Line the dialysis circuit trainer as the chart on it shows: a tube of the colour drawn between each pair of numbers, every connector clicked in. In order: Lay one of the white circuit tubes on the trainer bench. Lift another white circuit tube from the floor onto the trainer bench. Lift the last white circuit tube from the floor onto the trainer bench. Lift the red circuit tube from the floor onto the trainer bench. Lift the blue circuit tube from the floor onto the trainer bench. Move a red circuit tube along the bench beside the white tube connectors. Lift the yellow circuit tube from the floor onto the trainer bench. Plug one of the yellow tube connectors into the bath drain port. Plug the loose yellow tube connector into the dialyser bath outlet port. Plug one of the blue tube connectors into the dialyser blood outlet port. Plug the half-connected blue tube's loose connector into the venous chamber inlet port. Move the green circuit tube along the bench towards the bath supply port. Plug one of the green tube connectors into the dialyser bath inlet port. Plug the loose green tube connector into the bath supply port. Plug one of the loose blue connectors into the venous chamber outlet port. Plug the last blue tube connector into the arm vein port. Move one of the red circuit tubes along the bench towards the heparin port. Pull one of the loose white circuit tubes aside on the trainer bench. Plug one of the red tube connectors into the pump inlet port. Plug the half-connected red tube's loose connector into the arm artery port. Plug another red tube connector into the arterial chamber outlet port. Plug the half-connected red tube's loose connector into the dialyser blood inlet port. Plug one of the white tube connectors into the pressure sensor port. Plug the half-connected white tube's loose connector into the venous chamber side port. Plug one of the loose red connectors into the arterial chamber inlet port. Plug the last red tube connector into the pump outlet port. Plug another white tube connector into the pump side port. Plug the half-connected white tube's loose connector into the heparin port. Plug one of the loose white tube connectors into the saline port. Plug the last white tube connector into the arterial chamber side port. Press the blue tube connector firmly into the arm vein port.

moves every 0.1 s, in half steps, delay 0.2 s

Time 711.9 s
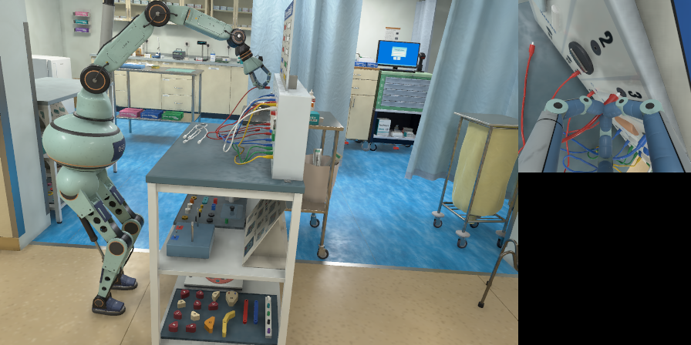C519 R510555711556583499539472412002t500491633i505503629m491507634e392483690

hold
R501504498
R501506496
R502508494
R503510492499500502500
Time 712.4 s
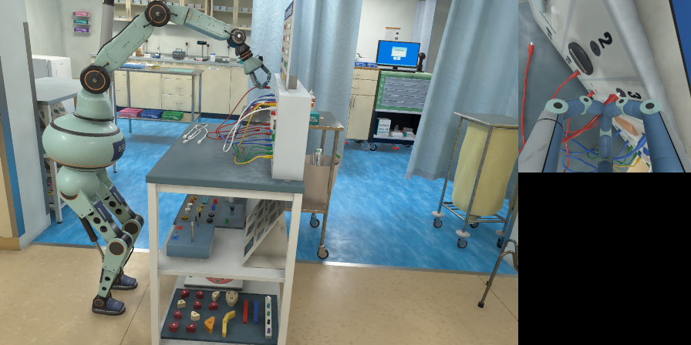C519 R510555711557582499539472412002t500491633i505503629m491507634e392484690

R503512492500502503500
R506512492500504503500
R507510493
R511506495499502502500
R512502496
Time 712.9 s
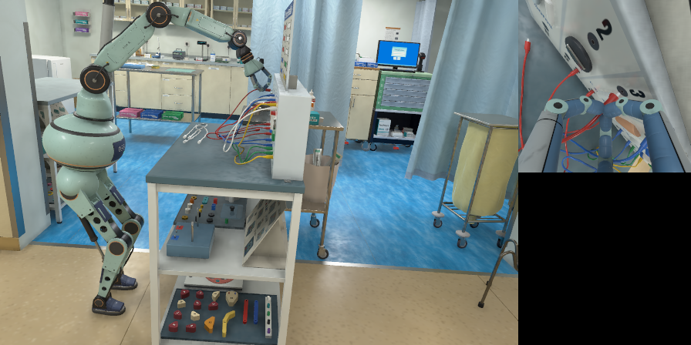C519 R511558709555583498538472412002t500491633i505503629m491507634e394485690

R513502499
R510500500
Rt500509494m511492491
Rt500510493i494496496m512491490
Ri493496495m513491488
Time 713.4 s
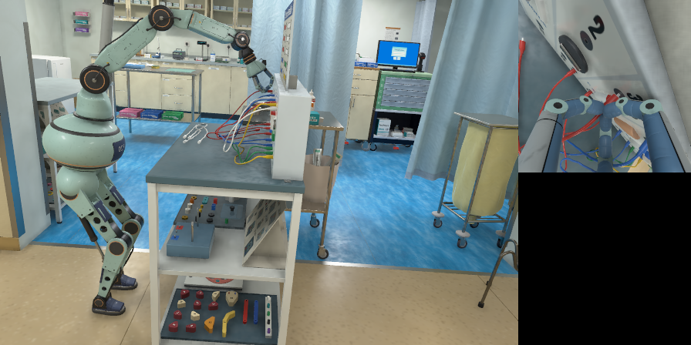C519 R513558708555584497538472412002t500491633i505503629m491507634e396488690

Rt500511492i492495495m514490488
hold
R506502499501500498500
R510502497500498490500
R512502496500494483500
R515500496500496483500
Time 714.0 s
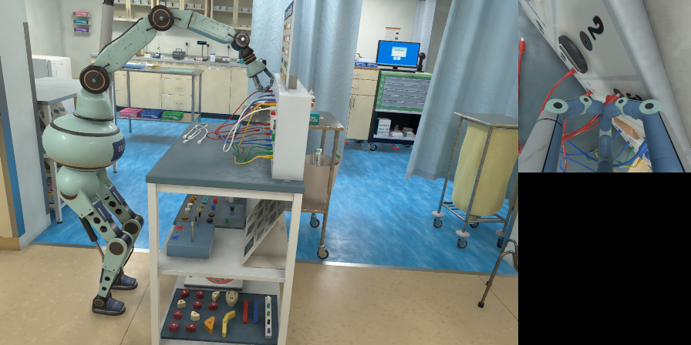C519 R513558708556583498538472412001t500491633i504503629m491507634e396487690

R518500498500498483500
R520500499500500486500
R516502499500500490500i493496494
R516502499
R516502499
